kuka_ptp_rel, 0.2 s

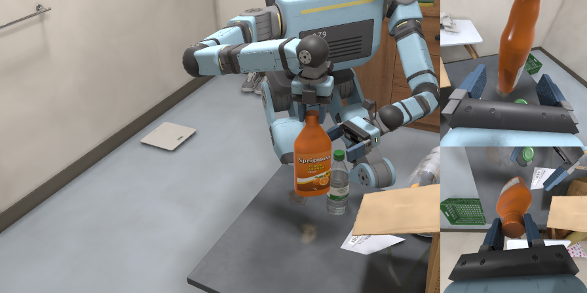R joints 96 41 -81 80 -88 104 73, 691 -315 383, 0 0 -100, 55 83 0, 39. L joints 52 -6 -48 70 -100 40 -42, 673 -231 261, 21 -96 -17, -98 -21 0, 94. Torso joints 231. Camera 1666 -702 979, -83 12 -54, 21 97 -11

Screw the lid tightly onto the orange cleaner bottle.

R: PTP_REL {A1 -0.61, A2 0.00, A3 -0.27, A4 -1.18, A5 -0.61, A6 -0.70, A7 12.79}
R: GRIP(28.5)
L: PTP_REL {A1 -0.65, A2 1.79, A3 0.11, A4 2.35, A5 -0.01, A6 0.48, A7 0.83}
